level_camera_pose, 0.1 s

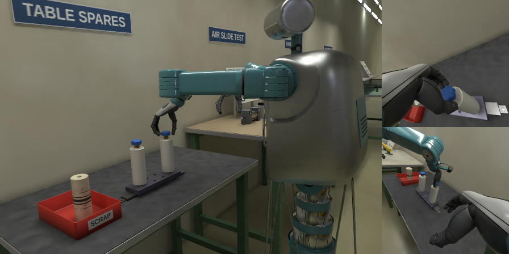R 169 182 1307, -9 91 -41, -97 1 24, 72, tips 15 3 124, 21 90 126, 4 90 125. L -122 256 1234, 1 100 1, 100 -1 -7, 47, tips 16 -16 125, 22 -77 125, 4 -77 125. Camera 472, -1 19 98, 100 5 0
R542545577491591459403501524072t500500500i500500500m500500500 L470564558501600501600499493047t500500500i500500500m500500500

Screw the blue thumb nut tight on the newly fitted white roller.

R542545577491591459403501524073 L469564558500600500590500543039t500494500i499504500m500504500
